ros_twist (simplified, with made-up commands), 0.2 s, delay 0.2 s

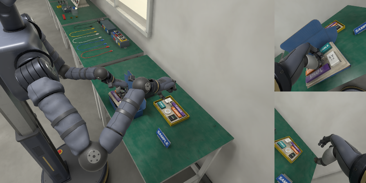R 579 -332 1133, 41 -8 -91, 89 27 38, 48, tips 15 15 125, 23 78 125, 6 78 126, -10 40 66, -21 39 60. L 448 -78 946, 0 -13 -99, -100 5 -1, 0, tips 16 -40 123, 25 -54 125, 7 -53 126, -10 -43 56, -22 -41 51. Base. Camera 133 -811 1753, 36 63 -69, 87 -49 1

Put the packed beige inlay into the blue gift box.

right_twist: {linear: {x: 0.000, y: 0.000, z: 0.000}, angular: {x: 0.00, y: 0.00, z: 0.00}}
right_gripper: {position: 0.049}
right_thumb: {thumb_x: 0.000, thumb_y: 0.000, thumb_z: 0.000}
right_index: {index_x: 0.000, index_y: 0.000, index_z: 0.000}
right_middle: {middle_x: 0.000, middle_y: 0.000, middle_z: 0.000}
right_ring: {ring_x: 0.000, ring_y: 0.000, ring_z: 0.000}
right_little: {little_x: 0.000, little_y: 0.000, little_z: 0.000}
left_twist: {linear: {x: 0.007, y: 0.001, z: -0.023}, angular: {x: -0.02, y: -0.08, z: -0.05}}
left_gripper: {position: 0.000}
left_thumb: {thumb_x: 0.000, thumb_y: 0.000, thumb_z: 0.000}
left_index: {index_x: 0.000, index_y: 0.000, index_z: 0.000}
left_middle: {middle_x: 0.000, middle_y: 0.000, middle_z: 0.000}
left_ring: {ring_x: 0.000, ring_y: 0.000, ring_z: 0.000}
left_little: {little_x: 0.000, little_y: 0.000, little_z: 0.000}
cmd_vel: {linear: {x: 0.000, y: 0.000}, angular: {z: 0.00}}
